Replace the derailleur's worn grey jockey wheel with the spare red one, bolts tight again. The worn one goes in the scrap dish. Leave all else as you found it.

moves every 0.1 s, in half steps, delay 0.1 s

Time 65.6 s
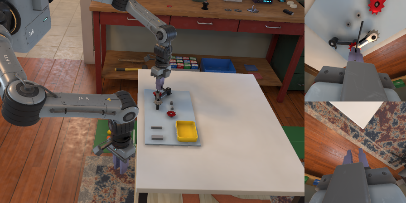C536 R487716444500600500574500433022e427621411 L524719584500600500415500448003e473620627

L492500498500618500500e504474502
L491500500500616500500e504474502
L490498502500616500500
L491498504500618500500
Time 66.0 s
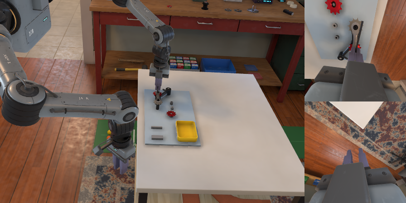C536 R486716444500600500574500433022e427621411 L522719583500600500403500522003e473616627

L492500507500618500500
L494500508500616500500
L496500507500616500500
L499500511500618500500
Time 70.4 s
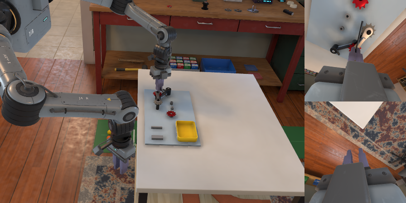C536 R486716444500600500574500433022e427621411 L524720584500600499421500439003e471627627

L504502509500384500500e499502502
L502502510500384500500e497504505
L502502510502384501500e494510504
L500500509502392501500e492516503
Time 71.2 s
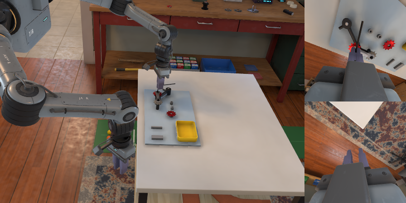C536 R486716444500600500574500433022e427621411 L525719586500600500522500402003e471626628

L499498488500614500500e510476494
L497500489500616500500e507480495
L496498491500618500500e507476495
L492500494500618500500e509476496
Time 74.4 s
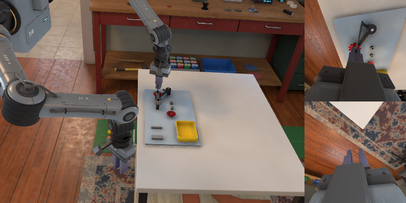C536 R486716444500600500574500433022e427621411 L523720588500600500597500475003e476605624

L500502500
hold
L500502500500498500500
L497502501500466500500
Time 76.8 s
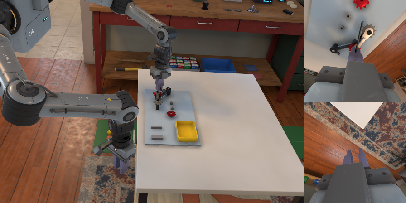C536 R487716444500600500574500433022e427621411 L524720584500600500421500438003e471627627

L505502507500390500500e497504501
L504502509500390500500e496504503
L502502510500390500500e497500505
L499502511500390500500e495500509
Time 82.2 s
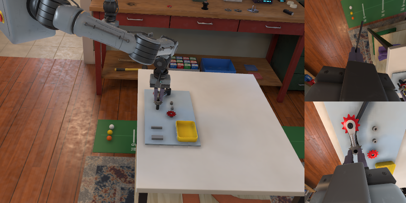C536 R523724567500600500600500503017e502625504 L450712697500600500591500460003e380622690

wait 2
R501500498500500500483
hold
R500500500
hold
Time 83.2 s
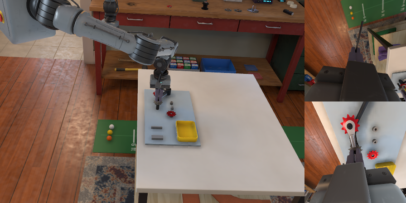C536 R523725567500600500600500503007e502625504 L450712697500600500591500460003e380623690

R502484501
R519476503
R541474503
R563484503
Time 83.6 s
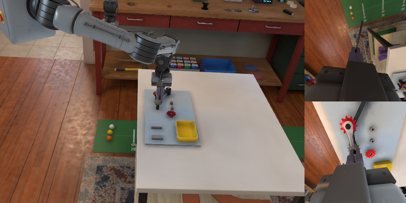C536 R526721568500600500600500503007e502623504 L450712697500600500591500460003e380623690

R576500505
R566518507
R545530505
R520532501
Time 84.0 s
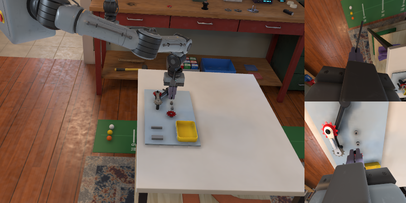C536 R540722569499600500600501503007e503623512 L450712697500600500591500460003e380623690

R505524498
R501514498
hold
hold
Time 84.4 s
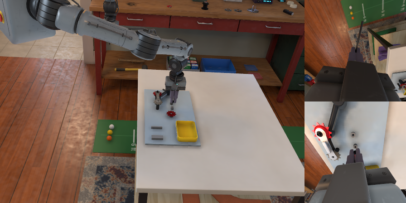C536 R542726568500600500600500503007e503626515 L450712697500600500591500460003e380623690

hold
R502506501
R502512501
R499520502
R500524500
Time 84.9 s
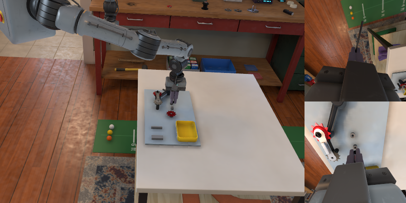C536 R542728568500600500600500503007e502626516 L450712697500600500591500460003e380623690

R500526500
R500524500
R500520500
R500514500
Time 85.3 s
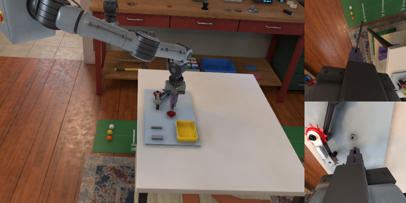C536 R542733569500600500600500503007e502629518 L450712697500600500591500460003e380623690

R500506500
hold
hold
R500500500500502500510
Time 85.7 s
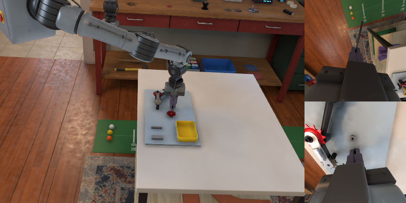C536 R542735569500600500600500503007e501630519 L450712697500600500591500460003e380623690

hold
hold
hold
hold
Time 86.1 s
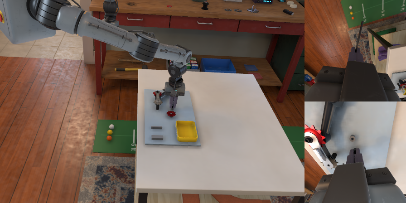C536 R542735569500600500600500503015e501630519 L450712697500600500591500460003e380623690

hold
R500494500
R500484500
R501468498
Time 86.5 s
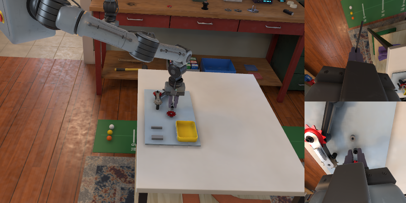C536 R542733569500600500600500502017e501629518 L450712697500600500591500460003e380623690

R500448500e511468483
R495438504
R487440512
R471456526
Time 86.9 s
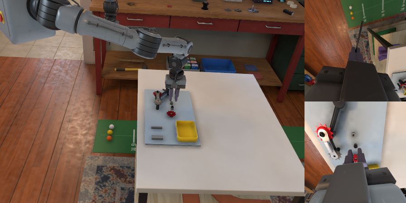C536 R541723569500600500600500503017e503624515 L450712697500600500591500460003e380623690

R450474544
R435490557
R430498563
R442500551
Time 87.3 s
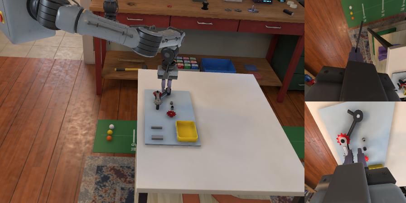C536 R530718579500600500600500503017e503623515 L450712697500600500591500460003e380623690

R462500535
R481500515
R493500505
hold
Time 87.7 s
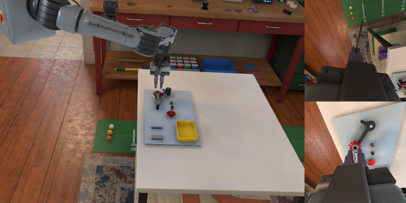C536 R522718586500600500600500503017e503624520 L450712697500600500591500460003e380623690

hold
R500506500
R500514500
R498524499
R498530499
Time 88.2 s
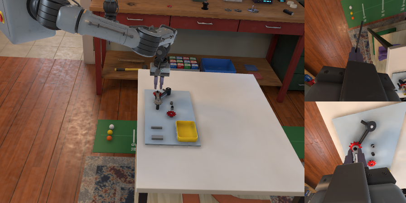C536 R522721586500600500600500503017e503626521 L450712697500600500591500460003e380623690

R500526500
R499516502
R500508500
hold
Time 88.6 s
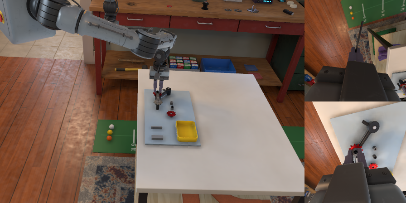C536 R522724586500600500600500503017e502628521 L450712697500600500591500460003e380623690

hold
hold
R500500500500498500483
hold
hold
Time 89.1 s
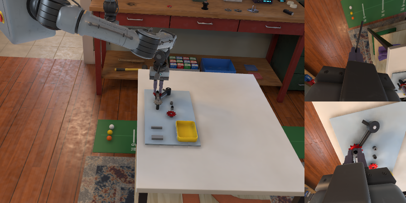C536 R522725586500600500600500503017e502628521 L450712697500600500591500460003e380623690

hold
hold
R499500502
R499498502
R499490502
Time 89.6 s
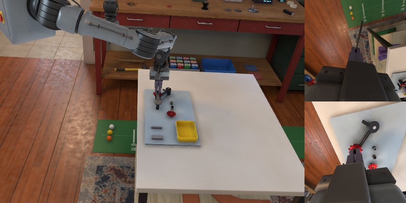C536 R522725586500600500600500503007e502628522 L450712697500600500591500460003e380623690

R503482499
R519476494
R540476487e505480498
R565484479e506480505
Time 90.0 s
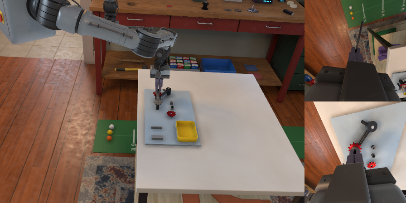C536 R524721585500600500600500504007e503626521 L450712697500600500591500460003e380623690

R578500475e503486513
R567518478e499500520
R546530485
R522532493
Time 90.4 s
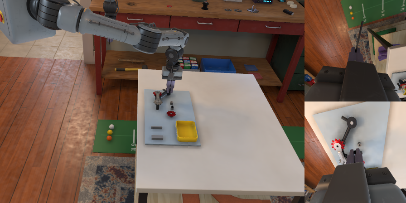C536 R539721580499600500600501503007e503623523 L450712697500600500591500460003e380623690

R505526498
R500514500
hold
hold
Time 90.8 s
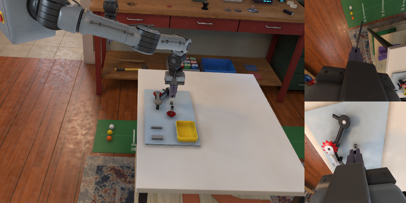C536 R541726580500600500600500504007e502626526 L450712697500600500591500460003e380623690

R500506500
R501514498
R500520500
R500524500500502500500
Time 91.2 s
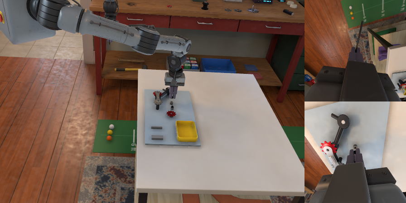C536 R541728579500600500600500504007e502627527 L450712697500600500591500460003e380623690

R500526500
R500526500
R500520500
R500512500
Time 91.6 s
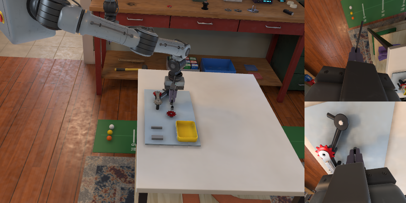C536 R541734579500600500600500503007e501630530 L450712697500600500591500460003e380623690

hold
hold
hold
R500500500500500500517
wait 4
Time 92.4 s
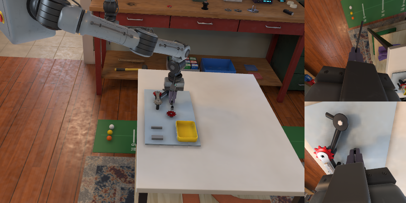C536 R541735579500600500600500503009e500630530 L450712697500600500591500460003e380623690

hold
hold
hold
R500496500
R500488500
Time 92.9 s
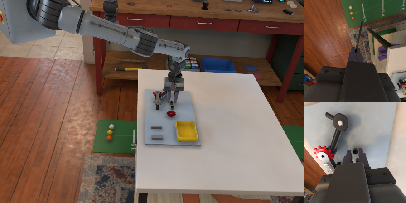C536 R541735579500600500600500503024e500630530 L450712697500600500591500460003e380623690

R503474499
R503456499
R497444501
R492442498
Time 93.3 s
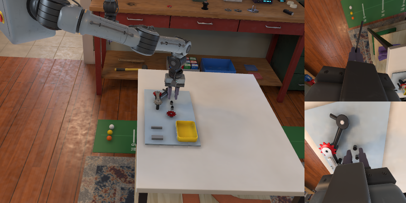C536 R541726579500600500600500503024e502626526 L450712697500600500591500460003e380623690

R478452495
R456466493
R437482491
R428494488
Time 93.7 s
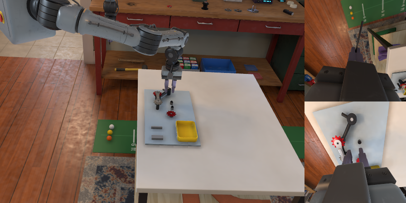C536 R535718578500600500600500503024e503623519 L450712697500600500591500460003e380623690

R436500490
R458500494
R479500496
R494500499
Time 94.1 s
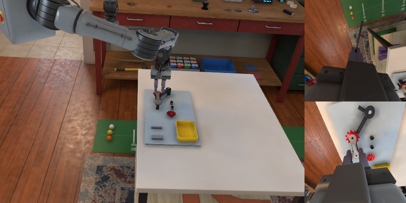C536 R523718577500600500600500503024e503624511 L450712697500600500591500460003e380623690

hold
hold
R500500500
R500504500500500500496
R500512500e500498504
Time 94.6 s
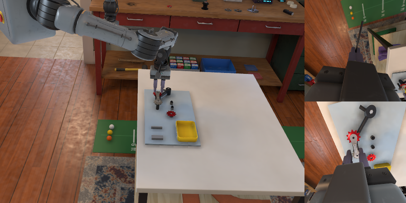C536 R523718577500600500600500503024e503624511 L450712697500600500591500460003e380623690

R500522500
R502530501
R501532498
R500524500
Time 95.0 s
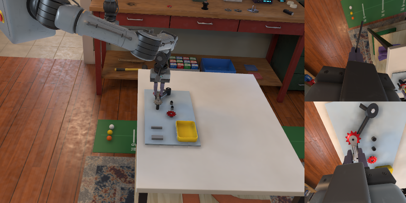C536 R523724576500600500600500503020e502626513 L450712697500600500591500460003e381622690

R500514500
hold
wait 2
R500500500500500500480
hold
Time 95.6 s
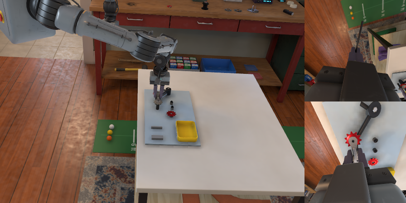C536 R523726576500600500600500503020e502627513 L450712697500600500591500460003e380622690

hold
hold
hold
hold
hold
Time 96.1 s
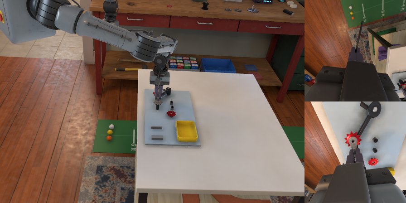C536 R523726576500600500600500503008e502627513 L450712697500600500591500460003e380622690

hold
R500494500
R500486500
R501478485
R502474456
R504480426
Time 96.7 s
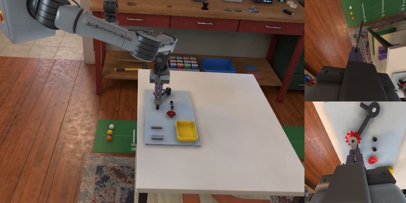C536 R523722574500600500600500503008e502624508 L450712697500600500591500460003e380622690

R503492405
R502502400
R503510407
R501530428
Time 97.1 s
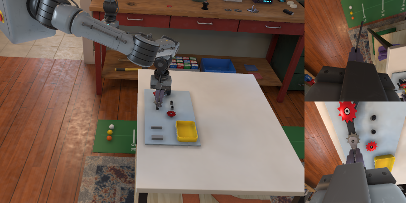C536 R523721554500600500600500503008e499621490 L450712697500600500591500460003e380622690

R501554458
R500566482
R500564496e501520516
R501548498
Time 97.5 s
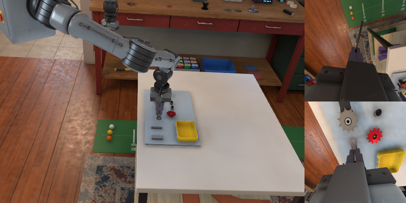C536 R524732546499600500600501503008e497625490 L450712697500600500591500460003e380622690

R501526498
R499512497
R499504502
hold
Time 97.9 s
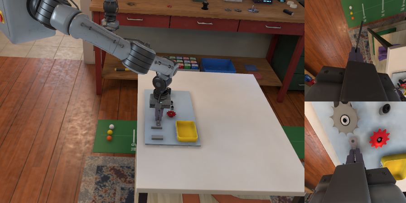C536 R524738545500600500600500503008e497627491 L450712697500600500591500460003e380623690

hold
R500500500
R500500500500500500540
R500500500500500500540
R500500500500500500540
R500500500500500500540
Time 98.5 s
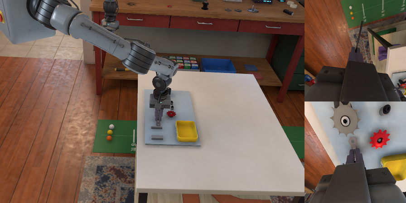C536 R524738546500600500600500503008e497627491 L450712697500600500591500460003e380623690

R500500500500500500540
R500500500500500500527
hold
hold
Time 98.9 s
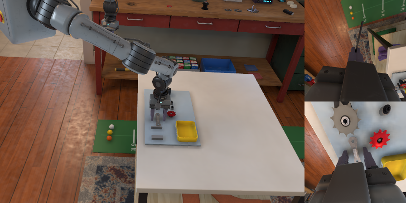C536 R524738546500600500600500503048e497627491 L450712697500600500591500460003e380623690

hold
hold
R500494500
R500484500
R502468501
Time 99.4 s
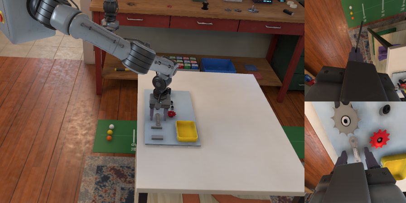C536 R523736546500600500600500503055e497626490 L450712697500600500591500460003e380623690

R503452499
R502440501
R499436506
R499446524
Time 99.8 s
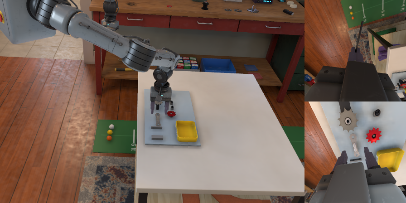C536 R524724546500600500600500503055e498621487 L450712697500600500591500460003e380623690

R498464553
R497482572
R497492581
R498498571
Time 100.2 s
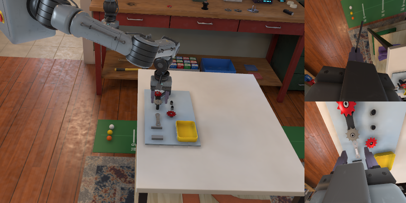C536 R523719560500600500600500503055e501622497 L450712697500600500591500460003e380623690

R498500548
R499500524
hold
hold
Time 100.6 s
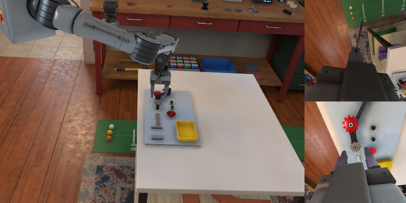C536 R523719567500600500600500503055e502623503 L450712697500600500591500460003e380623690

hold
R500512500e501498503
R500522500
R500532500
R501540498
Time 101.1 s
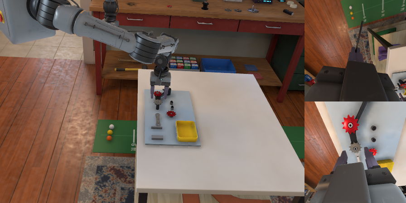C536 R523721567500600500600500503055e502623504 L450712697500600500591500460003e380623690

R500536500
R500524500
R500512500
hold
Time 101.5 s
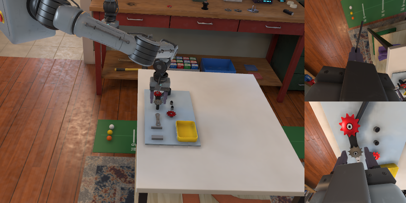C536 R523728567500600500600500503055e501627505 L450712697500600500591500460003e380623690

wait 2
R500500500500500500460
R500500500500500500460
R500500500500500500460
hold
